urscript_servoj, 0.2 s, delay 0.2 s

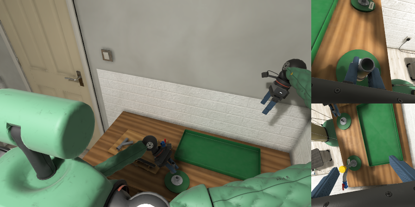R joints 113 65 -110 79 -61 98 -70, 784 -584 1247, -17 32 -93, 98 -6 -20, 110. L joints 22 11 -46 108 60 -77 137, 571 -204 870, -12 -75 -65, -99 16 0, 20. Torso joints 775. Camera -123 -344 1854, 76 27 -59, 32 -95 -2
servoj([1.9748, 1.1352, -1.9114, 1.3814, -1.0593, 1.7132, -1.2181]) # right
rq_move(0) # right
servoj([0.3814, 0.1971, -0.7999, 1.8904, 1.0428, -1.3491, 2.3929]) # left
rq_move(210) # left
set_torso([0.775])

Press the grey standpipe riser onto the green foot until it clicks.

servoj([1.9758, 1.1353, -1.9112, 1.3843, -1.0597, 1.7127, -1.2154]) # right
servoj([0.3920, 0.1604, -0.8402, 1.8309, 1.0549, -1.3414, 2.3370]) # left
rq_move(254) # left
